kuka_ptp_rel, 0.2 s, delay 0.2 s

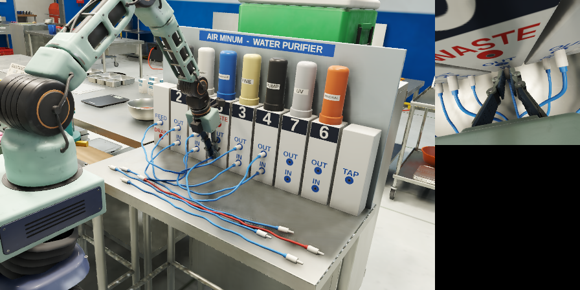R joints -9 47 -5 97 8 11 -2, 665 45 66, 42 0 -91, 2 -100 0, 13. Torso joints 439. Base. Camera -316 -682 563, 76 55 -36, 60 -80 5

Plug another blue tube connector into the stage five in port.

PTP_REL {A1 0.14, A2 0.07, A3 0.09, A4 -0.12, A5 -0.01, A6 -0.01, A7 -0.07}
GRIP(23.5)
SET_base({forward -0.3, left 0.0, turn_left 0.01})
